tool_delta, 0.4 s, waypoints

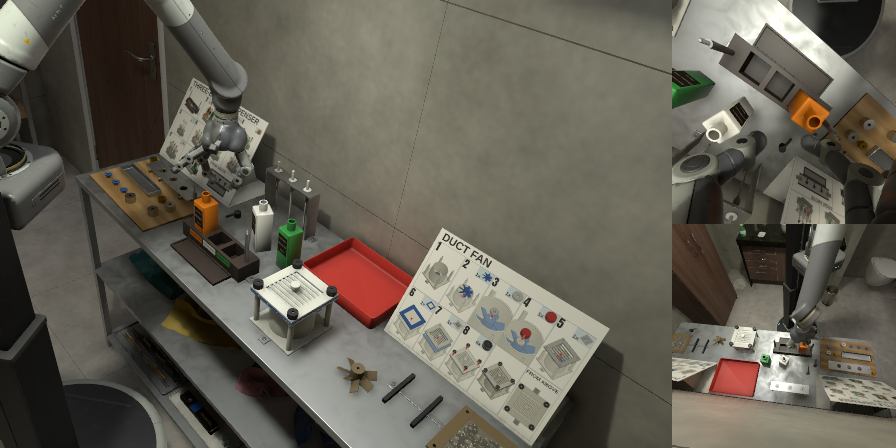R -209 759 1236, -3 100 1, -98 -3 20, 40, tips 0 -33 175, 30 124 157, 0 30 178, -30 125 157. Base. Camera 978, 7 57 82, 99 -13 0

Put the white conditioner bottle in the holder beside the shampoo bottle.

R478393518503500538501t500500500m500499500r500500500 B500500500
